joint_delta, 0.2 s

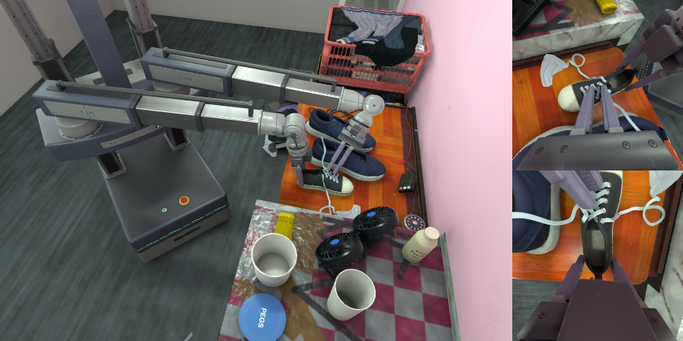R joints -49 176 155 -1 -78 5, 570 414 32, 15 14 -98, 69 -72 0, 49. L joints 41 159 155 37 -107 86, 624 494 83, 16 -62 -77, -87 -45 19, 12. Torso joints 356. Camera 1034 -57 912, -52 31 -80, 53 85 -1

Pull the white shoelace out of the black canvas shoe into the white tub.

R500500500500499500492 L488503503475486545500
